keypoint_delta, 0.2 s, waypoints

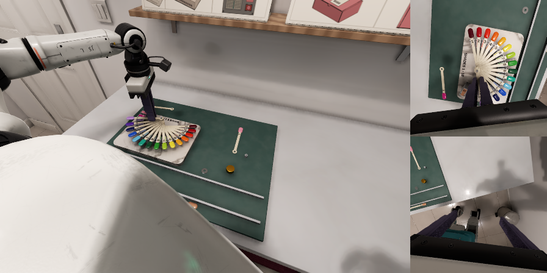R 286 201 1, 0 100 0, 73 0 -69, 128. L -191 420 505, 0 100 0, -2 0 -100, 8. Base. Camera 502, 0 72 69, 100 0 0

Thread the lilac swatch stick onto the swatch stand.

R500500500 L500504500500500490500500510 B500500500
